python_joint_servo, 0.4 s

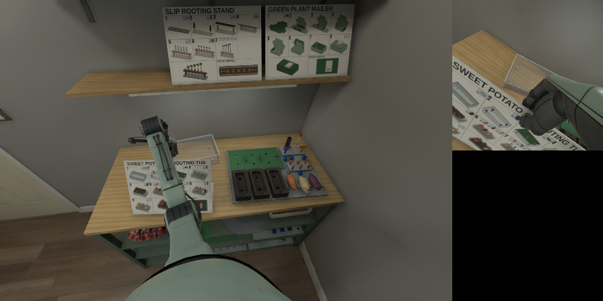R joints -10 40 84 -8 -106 20, 721 105 251, -28 7 -96, 93 -24 -29, 4, tips 20 40 148, 31 64 150, 8 63 150, -13 48 80. Torso joints 776. Base. Camera 108 -22 898, 68 -19 -71, -27 -96 0
arm.servo_j([-0.167, 0.703, 1.467, -0.144, -1.847, 0.355])
arm.gripper.move(0.004)
arm.move_thumb(0.020, 0.040, 0.148)
arm.move_index(0.031, 0.064, 0.150)
arm.move_middle(0.008, 0.063, 0.150)
arm.move_ring(-0.013, 0.048, 0.080)
torso.move(0.776)
base.move(0.000, 0.000, 0.000)

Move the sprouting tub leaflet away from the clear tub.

arm.servo_j([-0.180, 0.666, 1.553, -0.164, -1.859, 0.350])
arm.gripper.move(0.000)
arm.move_thumb(0.024, 0.076, 0.133)
arm.move_index(0.027, 0.049, 0.142)
arm.move_middle(0.006, 0.047, 0.140)
arm.move_ring(-0.013, 0.048, 0.075)
